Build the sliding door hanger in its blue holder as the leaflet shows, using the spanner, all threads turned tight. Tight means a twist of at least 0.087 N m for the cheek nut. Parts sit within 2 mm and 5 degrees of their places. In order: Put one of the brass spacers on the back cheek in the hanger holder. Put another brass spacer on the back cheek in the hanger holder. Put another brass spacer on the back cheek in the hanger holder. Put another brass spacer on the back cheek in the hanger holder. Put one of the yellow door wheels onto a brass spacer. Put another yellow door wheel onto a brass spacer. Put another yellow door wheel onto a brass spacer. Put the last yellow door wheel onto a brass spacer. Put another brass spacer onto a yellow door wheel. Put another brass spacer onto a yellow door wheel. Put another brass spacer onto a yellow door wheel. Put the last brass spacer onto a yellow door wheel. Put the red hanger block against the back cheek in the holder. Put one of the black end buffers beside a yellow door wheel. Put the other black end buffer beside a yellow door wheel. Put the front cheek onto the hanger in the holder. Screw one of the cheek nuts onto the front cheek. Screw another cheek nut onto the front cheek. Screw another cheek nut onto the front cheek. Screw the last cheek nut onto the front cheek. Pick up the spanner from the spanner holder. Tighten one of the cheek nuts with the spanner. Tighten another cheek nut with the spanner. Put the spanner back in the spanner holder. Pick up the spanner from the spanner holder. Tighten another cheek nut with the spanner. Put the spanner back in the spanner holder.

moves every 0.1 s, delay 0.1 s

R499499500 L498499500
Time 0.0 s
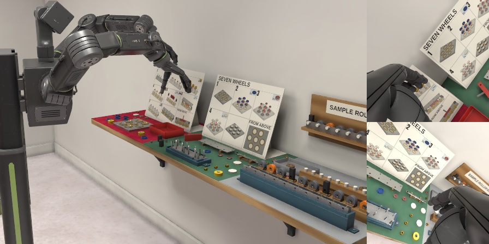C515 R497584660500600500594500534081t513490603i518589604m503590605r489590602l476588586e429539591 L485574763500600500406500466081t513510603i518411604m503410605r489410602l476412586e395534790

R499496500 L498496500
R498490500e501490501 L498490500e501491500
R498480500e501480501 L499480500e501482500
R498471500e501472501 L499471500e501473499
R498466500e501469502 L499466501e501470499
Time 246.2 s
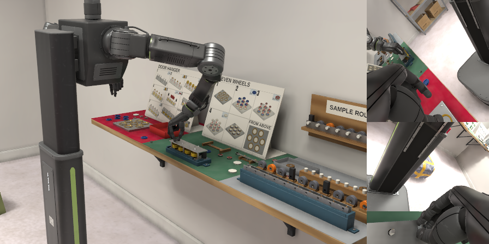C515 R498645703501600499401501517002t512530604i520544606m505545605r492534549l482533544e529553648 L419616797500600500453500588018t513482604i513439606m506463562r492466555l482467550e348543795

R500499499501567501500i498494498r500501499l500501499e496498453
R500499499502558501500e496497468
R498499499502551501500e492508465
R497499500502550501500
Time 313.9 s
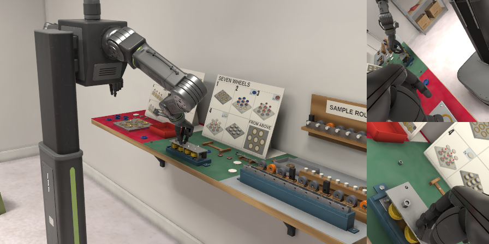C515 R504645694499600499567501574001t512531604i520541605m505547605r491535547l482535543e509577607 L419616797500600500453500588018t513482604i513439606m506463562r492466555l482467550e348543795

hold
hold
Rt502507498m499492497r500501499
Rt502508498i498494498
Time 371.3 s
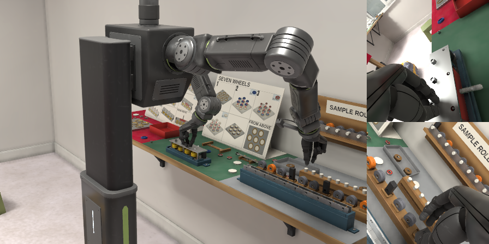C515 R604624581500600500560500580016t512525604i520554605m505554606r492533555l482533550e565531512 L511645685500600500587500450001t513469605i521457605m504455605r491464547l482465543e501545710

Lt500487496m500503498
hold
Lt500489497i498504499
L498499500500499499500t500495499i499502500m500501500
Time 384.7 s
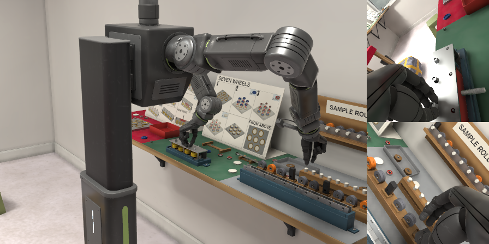C515 R604624582500600500560500580016t512525604i520554605m505554606r492533555l482533550e565531512 L511645685500600500592500461003t511470604i520454605m505455605r491464548l482465543e499547711

Lt500501500i500499500m500499500e503496498
L498497500t500501500i500498500m500498500
L498494501500499500500t500501500i500497500m500497500e505489497
L497490502500497500500t500502499i500496500m500497500e503485499
L492486509500490500500t500507499i500491500m500490500r500500501l500500501e492484507
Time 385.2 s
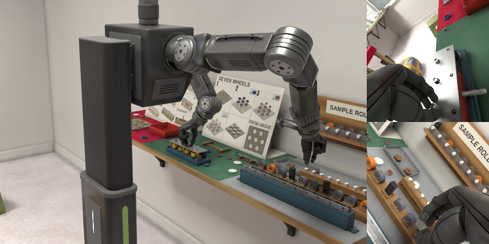C515 R604624582500600500560500580016t512525604i520554605m505554606r492533555l482533550e565531512 L511644685500600500592500461007t511473604i520452605m505453605r491464548l482465543e500546711

L487484517500480500500t501509500i500489500m500488500r500502505l500500503e480485516
L479485527500469500500t501506501r500501504l501502504e464488524
L474487534500460500500r500500502l500501502e449493532
L469489540500452500500r500501503l500500501
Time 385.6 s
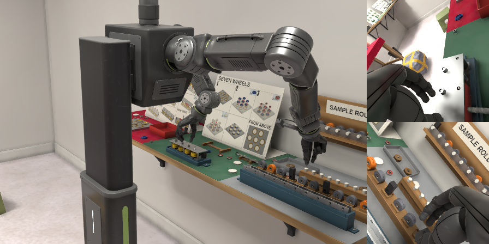C515 R604624582500600500560500580016t512525604i520554605m505554606r492533555l482533550e565531512 L508640689500600500597500476026t512480604i520442605m505442605r492465551l482466546e495541714

L466490544500448500500l500500501
L465490546500445500500r500501503
L464492546500445500500l500500501e427498520
L465497545500444500500r500500501l500500501e429504515
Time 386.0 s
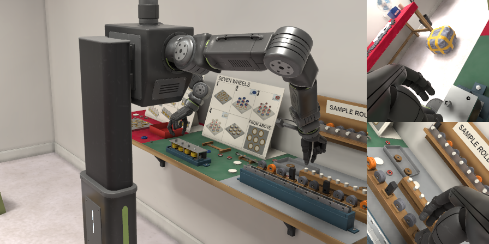C515 R604623582500600500560500580016t512525604i520554605m505554606r492533555l482533550e565531512 L499637702501600500596499528028t512481605i520440605m505440605r492466554l482466548e475540725

L465504544499444500500e429515508
L466512543499444500500e436521504
L466519543500445501500l501500501e439526498
L466523543500445501500
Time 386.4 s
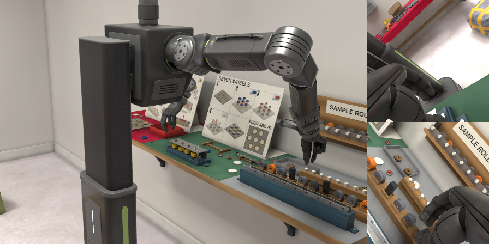C515 R604623582500600500560500580016t512525604i520554605m505554606r492533555l482533550e565531512 L489637716501600499564500577028t512481605i520440605m505440605r492466555l481466549e453542729

L467525543501445500500
L467526542501445500500l500501501
L469525540501448500500e466522491
L472524536501453500500e474520492
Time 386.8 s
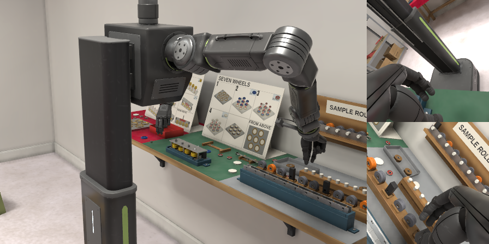C515 R603623582500600500560500580016t512525604i520554605m505554606r492533555l482533550e565531512 L480644729500600499511501599028t512481605i520440605m505440605r492466555l482467550e439549728

L476523530501461500500
L483521521501472500500
L490519513501483500500
L495513505
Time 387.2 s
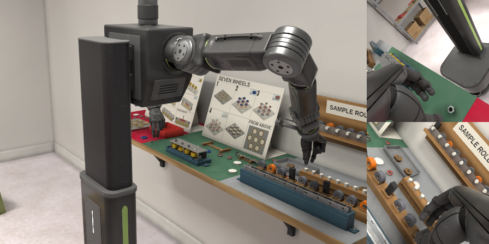C515 R603623582500600500560500580016t512525604i520554605m505554606r492533555l482533550e565531512 L472651739500600499467501594028t512481605i520440605m505440605r492466555l482467550e432555726

L498507502
hold
hold
hold
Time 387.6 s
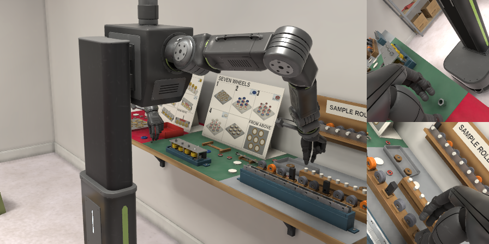C515 R603623582500600500560500580016t512525604i520554605m505554606r492533555l482533550e565531512 L471655741500600500460500592028t512481605i520440605m505440605r492466555l482467550e433557725

hold
hold
L501499499
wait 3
L496500495500501499500
L493500492500502499500
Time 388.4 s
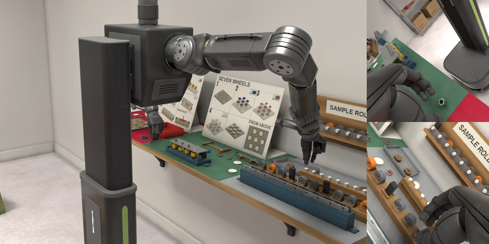C515 R603623582500600500560500580016t512525604i520554605m505554606r492533555l482533550e565531512 L471655741500600500460500592028t512481605i520440605m505440605r492466555l482467550e433557725

L492499492
L494499495
L497499498500501500500
hold
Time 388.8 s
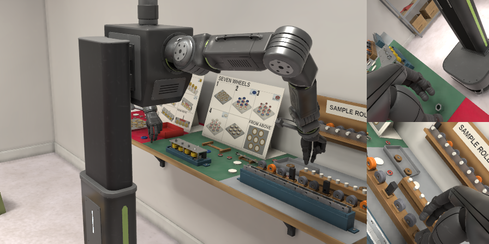C515 R603623582500600500560500580016t512525604i520554605m505554606r492533555l482533550e565531512 L470655739501600500462500592028t512481605i520440605m505440605r492466555l482467550e431556725

hold
hold
L499505499t500494500i500504500m500505500
L499510499
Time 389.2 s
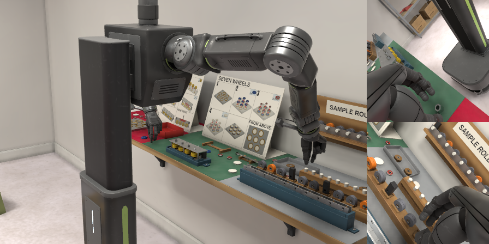C515 R603623582500600500560500580016t512525604i520554605m505554606r492533555l482533550e565531512 L469655739500600500462500593028t512481605i520440605m505441605r492466555l482467550e431557725

L499512499t500494500i500504500m500505500
L500510499t500495500i500504500m500505500
Lt500495500i500504500m500505500
Lt500495500i500504500m500505500
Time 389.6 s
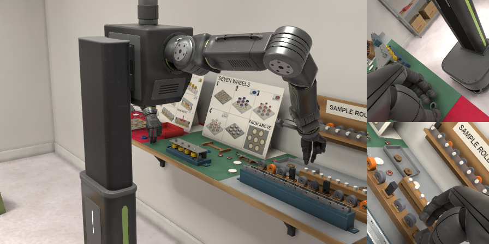C515 R603623582500600500560500580016t512525604i520554605m505554606r492533555l482533550e565531512 L469658739500600500462501593014t512473605i520446605m505447605r492466555l482467550e432559725

L499501499t500495500i500504500m500505500
Lt500493499i500504500m500505500
Lt500492499i500504500m500505500
L500502499t500492499i500505500m500505500
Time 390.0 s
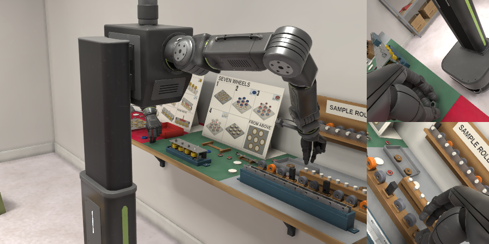C515 R603623582500600500560500580016t512525604i520554605m505554606r492533555l482533550e565531512 L469658739500600500462500593006t512471605i520451605m505453606r492466555l482467550e433559725

Lt500496499i500501500m500501500
Lt501492497i499502499m500502498r500500499l500500499
Lt501491497r500500498l501500498
Lt501489497i499504499m500504499r500500497
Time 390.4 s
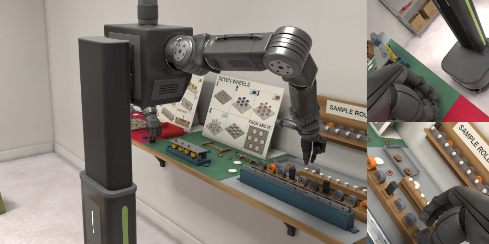C515 R603623582500600500560500580016t512525604i520554605m505554606r492533555l482533550e565531512 L469658739500600500462500593004t512470605i520452605m506455605r492466555l482467550e433559725

L500501498l501500498
L503498494500497500500r500500498l500500498
L506494489500493500500r500500498l500500498
L511488483500487500500
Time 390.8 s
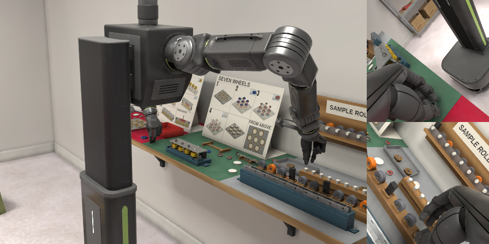C515 R603623582500600500560500580016t512525604i520554605m505554606r492533555l482533550e565531512 L470658738500600500461500592003t513469605i520452606m506456606r492466552l482467547e432559725

L515481478500483500500
L520475471500478499500
L524470465500473499500r500499499l500499499
L529465458500468499500
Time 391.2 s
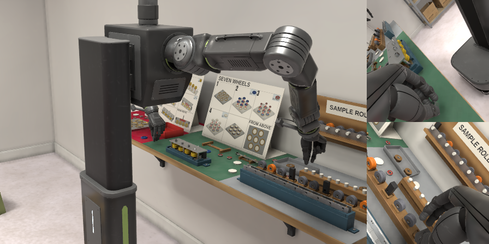C515 R603623582500600500560500580016t512525604i520554605m505554606r492533555l482533550e565531512 L474653732500600501445499584002t513469605i520452606m506456606r492467551l482467546e426554724

L533461453499464499500
L535459450499463499500
L536458450499463499500
L534465452499465498500
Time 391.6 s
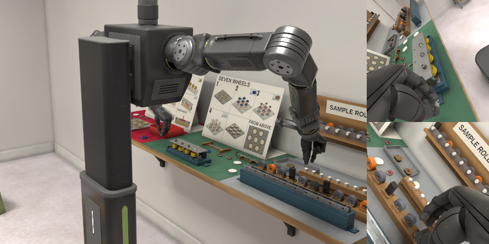C515 R603623582500600500560500580016t512525604i520554605m505554606r492533555l482533550e565531512 L484642718498600501419498559002t513469605i520452606m506456606r492466550l482466545e416548721

L532474455499468498500t499492497m499504497r500499499
L530483458499471498500
L530490458499473498500
L532497456499472498500
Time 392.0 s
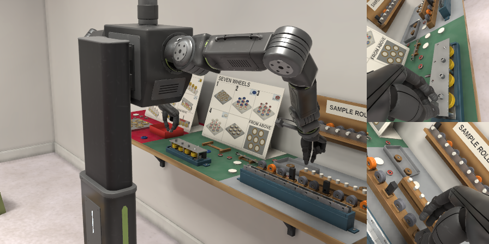C515 R603623582500600500560500580016t512525604i520554605m505554606r492533555l482533550e565531512 L493635705497600501404497529002t513468605i520452606m505456605r492465549l482466545e412546719

L535502454500469497500e533529512
L539506450500466497500e546542512
L543507446501463496500e558557508
L542508447501463496500e563565501
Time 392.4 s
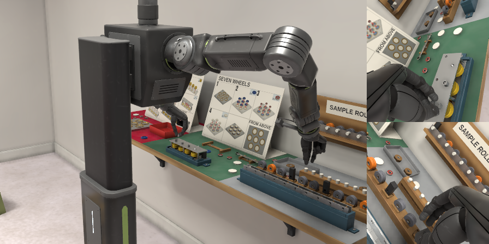C515 R603623582500600500560500580016t512525604i520554605m505554606r492533555l482533550e565531512 L502636690497600500400497499002t512468605i520452606m505456605r492465549l482466545e421553722

L537509452501466497500i499505498m500503499e563565493
L527511463500474497500e550552489
L517513476500483499500
L508512487
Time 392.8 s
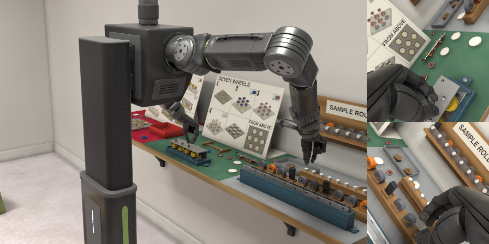C515 R604624582500600500560500580016t512525604i520554605m505554606r492533555l482533550e565531512 L513639676500600500406500466002t512468605i520452605m505455606r492465549l482466545e439571722

hold
Lt501491498i499503499
hold
hold
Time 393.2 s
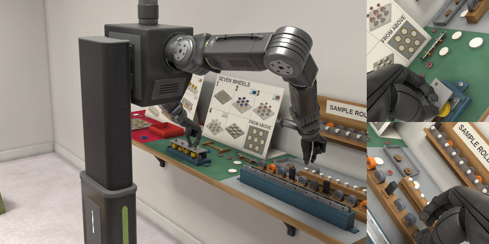C515 R604623582500600500560500580016t512525604i520554605m505554606r492533555l482533550e565531512 L515641674500600500408500462002t512468605i520452605m505455606r492465549l482466545e444577720

hold
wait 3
L498500501
hold
hold
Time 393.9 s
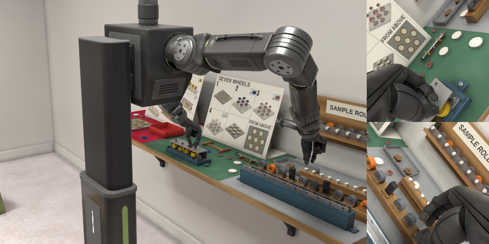C515 R604623582500600500560500580016t512525604i520554605m505554606r492533555l482533550e565531512 L515642674500600500408500462002t513468605i520451606m505455606r492465549l482466545e444577720

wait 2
L503501504501501499500
L506501507
L507502507501502499500t499492497
L505503505
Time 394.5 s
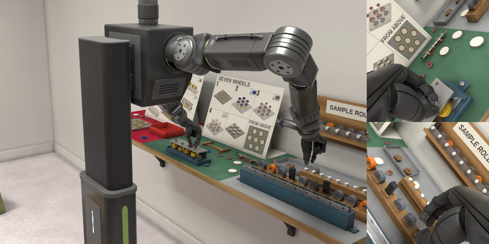C515 R604623582500600500560500580016t512525604i520554605m505554606r492533555l482533550e565531512 L515642675500600500407500462002t513468605i520451606m505455606r492465549l482466545e444576720

L502504503
L500504501
L499504500
L499503500
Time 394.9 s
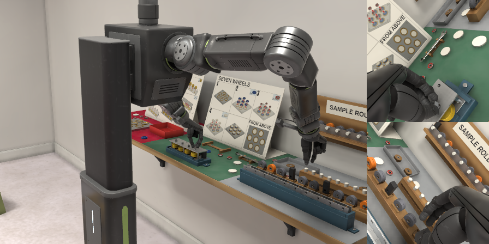C515 R604623582500600500560500580016t512525604i520554605m505554606r492533555l482533550e565531512 L517643676501600501407501463002t512468605i520451606m505455606r492465549l482466545e444576720

L499502500
Lt500493498
Lm500503499r500500501
Li499503499
Ll500500501
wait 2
Le494507495
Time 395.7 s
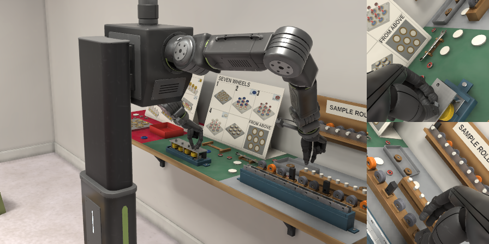C515 R604623582500600500560500580016t512525604i520554605m505554606r492533555l482533550e565531512 L517644676501600501407501463002t512468605i520452606m505455606r492465550l482466546e444577720

Le487514490
Le480519486
Le479521483
Lt500492497i499504499m500503498e479521482
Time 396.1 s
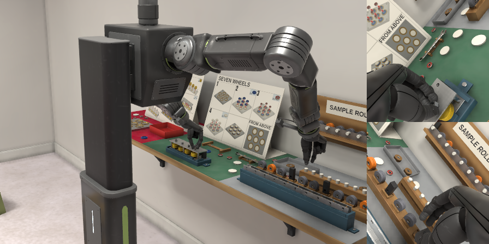C515 R604623582500600500560500580016t512525604i520554605m505554606r492533555l482533550e565531512 L517644676500600501407501463002t512468605i520452606m505455606r492465550l482466546e441580718

L499501500501504500500t500491497l500500499
L499501500500509500500
L500500501500519499500t499492498r500500499
L500500501500529499500
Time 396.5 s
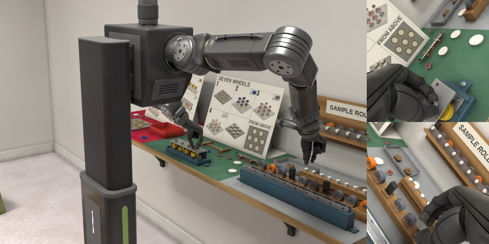C515 R603623582500600500560500580016t512525604i520554605m505554606r492533555l482533550e565531512 L517644676500600501405500468002t512468605i520452606m505455605r492465550l482466545e436584714

L500500501500541499500
L500500500500549500500
L500500501499549500500
L500500501499544499500
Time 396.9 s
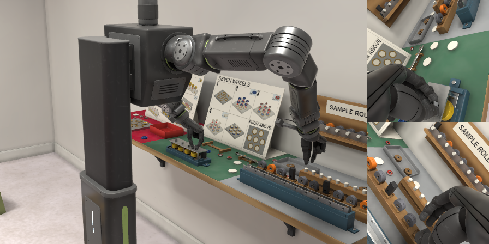C515 R603623582500600500560500580016t512525604i520554605m505554606r492533555l482533550e565531512 L517644676500600501400500509002t512468605i520452606m505455605r492465549l482466545e435577718

L500500501499535499500
L500500501500529499500
L500500500500524499500
L500500500500522500500
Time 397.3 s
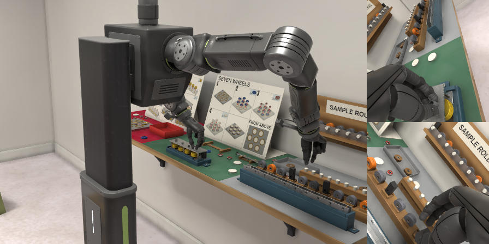C515 R603623582500600500560500580016t512525604i520554605m505554606r492533555l482533550e565531512 L517644677501600500411501546002t512468605i520452606m505455605r492465549l482466545e439569723

L500500500500520500500
L500500500500520500500e522482508
L500500501500520500500
L500500501500520500500
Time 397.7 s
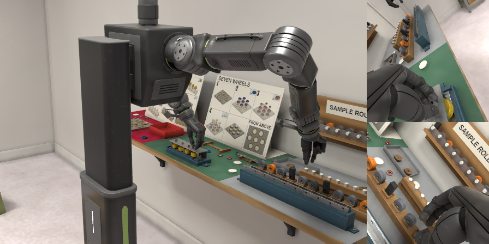C515 R603623582500600500560500580016t512525604i520554605m505554606r492533555l482533550e565531512 L517644677501600500423501564002t512468605i520452606m505455605r492465549l482466545e444564725

L500499500500520500500
L499500500500521500500
L499500500500522500500
L500500500500523500500
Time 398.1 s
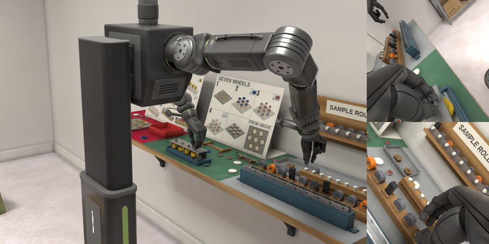C515 R604623582500600500560500580016t512525604i520554605m505554606r492533555l482533550e565531512 L517644677501600500439501579002t512468605i520452606m505455605r492465549l482466545e450560727

L500500499500525500500
L500500499500528500500
L500500499500537500500
L500500499500548500500e534507495
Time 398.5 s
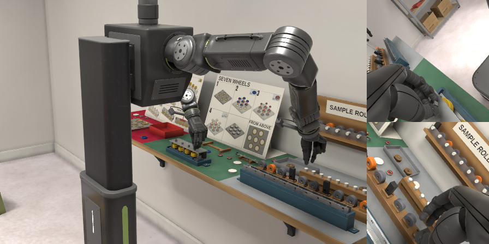C515 R603623582500600500560500580016t512525604i520554605m505554606r492533555l482533550e565531512 L518644677501600500462501592002t512468605i520451606m505456605r492465549l482466545e454560726

L500500499500559500500t500491497m500502500
L500500498500568500500
L500500498500573500500e564501484
L500500498500576501500e571491480
